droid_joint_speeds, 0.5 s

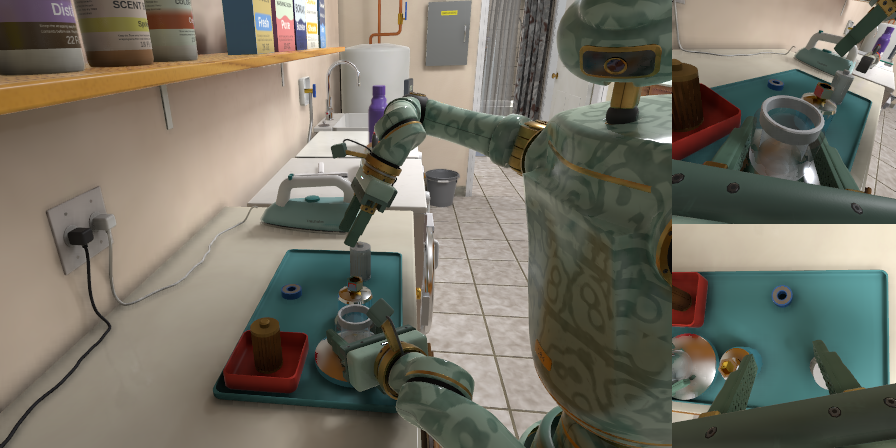R joints 115 52 -92 133 -136 100 45, 475 -175 134, 46 6 -89, 12 -99 -1, 63. L joints 29 36 -35 123 -122 42 -37, 475 28 54, 41 -89 -21, -91 -42 0, 60. Torso joints 237. Base. Camera 492 600 470, 1 -92 -38, -100 0 -3

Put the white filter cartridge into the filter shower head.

[0.04, 0.37, -0.10, 0.22, 0.00, -0.01, 0.01, 0.43, 0.00, 0.00, 0.00, 0.00, 0.00, 0.00, 0.00, 0.51, -0.001, 0.000, 0.000, 0.000]
